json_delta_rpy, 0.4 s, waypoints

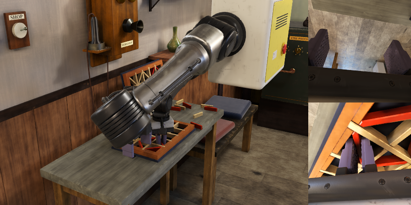R 319 45 29, 0 0 -100, 70 71 0, 11. L 260 300 139, 0 -1 -100, 1 -100 1, 94. Camera -315 1119 668, 49 -80 -35, -85 -53 -1

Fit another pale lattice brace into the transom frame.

{"right": {"position": {"x": 0.9, "y": -23.5, "z": 28.5}, "rotation": {"roll": 0.5, "pitch": -0.1, "yaw": -0.7}}, "left": {"position": {"x": -0.2, "y": -0.3, "z": 0.0}, "rotation": {"roll": 0.2, "pitch": -0.5, "yaw": 0.0}}}
